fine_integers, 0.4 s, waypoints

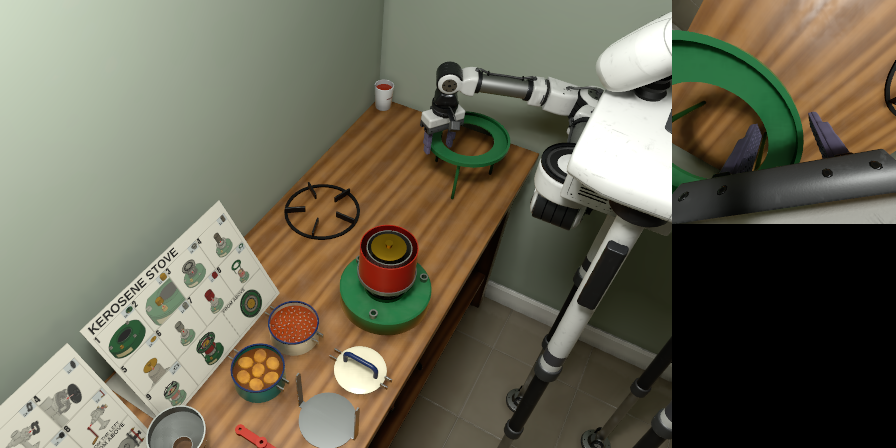R 615 -237 961, 0 0 -100, 56 83 0, 62. Base. Camera 179 1006 2042, 36 -57 -74, -85 -53 -1
61475,-23730,96115,9225,30021,59,6219,0,0,0

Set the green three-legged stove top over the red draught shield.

61444,-23753,95512,9217,30004,53,2219,-4,2,0
